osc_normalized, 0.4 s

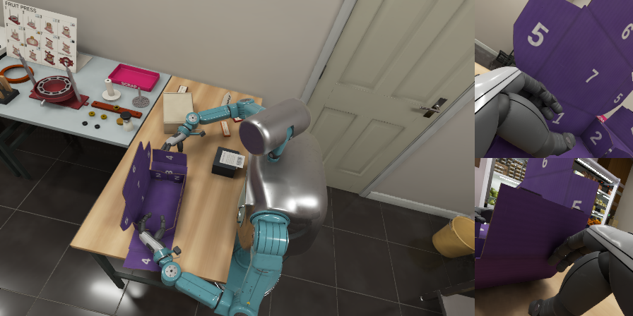R 486 -185 66, -1 68 -74, 69 54 49, 55, tips 15 12 124, 22 81 125, 4 82 125. L 478 110 82, 2 -100 -7, -99 -1 -13, 32, tips 17 -23 124, 21 -69 125, 4 -71 125. Base. Camera 283 551 1070, -8 -63 -77, -98 -8 16

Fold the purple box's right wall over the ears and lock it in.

[0.068, 0.079, 0.058, -0.057, -0.304, 0.338, -0.17, 0.000, 0.000, 0.000, 0.000, 0.000, 0.000, 0.000, 0.000, 0.000, -0.003, 0.001, 0.001, 0.000, 0.000, 0.000, 0.35, 0.000, 0.000, 0.000, 0.000, 0.000, 0.000, 0.000, 0.007, 0.007, 0.000, 0.000, 0.000]
